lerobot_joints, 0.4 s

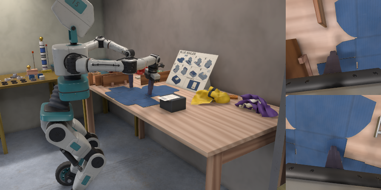R joints 87 25 -88 70 -80 81 -149, 550 -92 20, -5 25 -97, 21 -94 -26, 0. L joints 105 35 -114 94 -78 74 -112, 489 176 12, 0 0 -100, 22 -98 0, 0. Torso joints 242. Base. Camera -41 -1755 536, 30 91 -29, 95 -31 -2
{"right_j1.pos": 87.0, "right_j2.pos": 25.3, "right_j3.pos": -88.2, "right_j4.pos": 70.3, "right_j5.pos": -80.1, "right_j6.pos": 81.5, "right_j7.pos": -148.6, "right_grip.pos": 0, "left_j1.pos": 105.3, "left_j2.pos": 34.6, "left_j3.pos": -114.3, "left_j4.pos": 94.0, "left_j5.pos": -78.1, "left_j6.pos": 73.9, "left_j7.pos": -112.3, "left_grip.pos": 0, "t1.pos": 241.7, "forward.pos": 0.0, "left.pos": 0.0, "turn_left.pos": 0.0}

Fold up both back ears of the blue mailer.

{"right_j1.pos": 86.2, "right_j2.pos": 25.0, "right_j3.pos": -88.5, "right_j4.pos": 69.8, "right_j5.pos": -80.3, "right_j6.pos": 80.9, "right_j7.pos": -149.1, "right_grip.pos": 0, "left_j1.pos": 106.2, "left_j2.pos": 37.6, "left_j3.pos": -113.4, "left_j4.pos": 95.1, "left_j5.pos": -75.2, "left_j6.pos": 70.3, "left_j7.pos": -114.7, "left_grip.pos": 0, "t1.pos": 238.0, "forward.pos": 0.0, "left.pos": 0.1, "turn_left.pos": 0.0}
